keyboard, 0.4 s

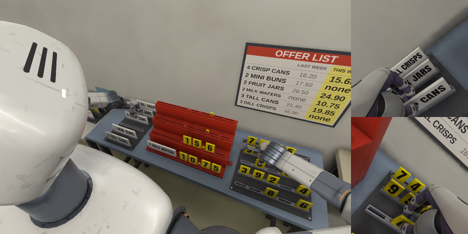R 323 709 463, 2 100 4, 44 -4 89, 4, tips 15 34 125, 24 53 126, 7 53 126, -10 40 66, -21 39 59. L -292 713 816, 1 100 3, -45 4 -89, 2, tips 15 -38 125, 24 -55 126, 6 -55 125, -10 -40 65, -21 -39 59. Base. Camera 1571, -5 67 74, 100 8 0

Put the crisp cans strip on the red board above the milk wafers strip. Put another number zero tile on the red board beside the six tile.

R> r35 x4 thumb 1 4 -1 index 0 0 -1 middle -1 -3 -1 ring 0 0 -3 little 0 0 -3 L> r32 x2 thumb 0 -7 -4 index -1 4 -2 middle 0 4 -3 ring 0 0 -3 little 1 0 -3
